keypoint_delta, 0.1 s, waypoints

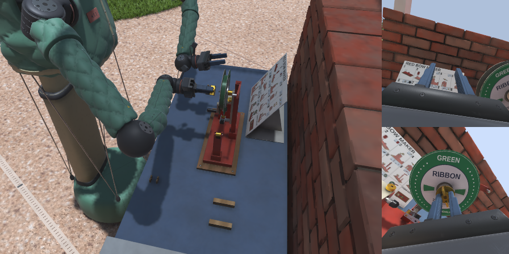R 88 833 1084, 97 -1 -23, -13 -86 -49, 17. L 158 798 1289, 94 -26 -21, -22 0 -98, 47. Base. Camera 1131, 0 70 72, 100 0 0

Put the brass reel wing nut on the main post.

R518500497499487492503515507 L501500501499501500499501500 B500500500
